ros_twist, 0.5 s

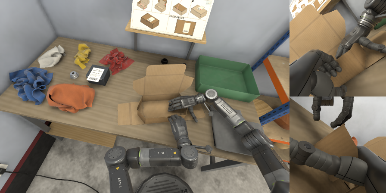R 575 -90 -9, 17 51 -84, -19 86 48, 84, tips 121 1 31, 22 104 125, 8 94 124, -13 87 121, -29 104 102. L 456 -47 47, 50 -5 -86, -86 8 -50, 29, tips 15 -24 124, 21 -70 125, 4 -66 124, -12 -70 122, -27 -73 109. Base. Camera 211 214 734, 54 -14 -83, -16 -99 6

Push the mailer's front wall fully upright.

right_twist: {linear: {x: 0.000, y: 0.000, z: 0.000}, angular: {x: 0.00, y: 0.00, z: 0.00}}
right_gripper: {position: 0.071}
right_thumb: {thumb_x: 0.004, thumb_y: 0.033, thumb_z: 0.017}
right_index: {index_x: 0.000, index_y: 0.000, index_z: 0.000}
right_middle: {middle_x: -0.008, middle_y: 0.000, middle_z: 0.001}
right_ring: {ring_x: 0.000, ring_y: 0.000, ring_z: 0.000}
right_little: {little_x: 0.000, little_y: 0.000, little_z: 0.000}
left_twist: {linear: {x: 0.000, y: 0.000, z: 0.000}, angular: {x: 0.00, y: 0.00, z: 0.00}}
left_gripper: {position: 0.035}
left_thumb: {thumb_x: 0.000, thumb_y: 0.000, thumb_z: 0.000}
left_index: {index_x: 0.000, index_y: 0.000, index_z: 0.000}
left_middle: {middle_x: 0.000, middle_y: -0.008, middle_z: 0.002}
left_ring: {ring_x: 0.000, ring_y: 0.000, ring_z: 0.000}
left_little: {little_x: 0.000, little_y: 0.000, little_z: 0.000}
cmd_vel: {linear: {x: 0.000, y: 0.000}, angular: {z: 0.000}}
